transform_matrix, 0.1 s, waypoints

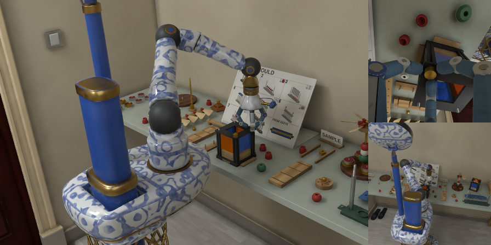R 460 -10 129, -1 -1 -100, -97 23 1, 26, tips 0 -21 132, 19 11 133, -18 11 133. Base. Camera -680 -1077 891, 55 72 -42, 77 -63 -8
matrix: -0.231 -0.973 -0.014 0.460 -0.973 0.231 -0.006 -0.010 0.009 0.012 -1.000 0.129; gripper: 0.026; thumb: 0.000 -0.021 0.132; index: 0.019 0.011 0.133; middle: -0.018 0.011 0.133
base: 0.000 0.000 0.000

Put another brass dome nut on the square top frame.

matrix: -0.231 -0.973 -0.014 0.460 -0.973 0.231 -0.006 -0.010 0.009 0.012 -1.000 0.135; gripper: 0.027; thumb: 0.000 -0.020 0.132
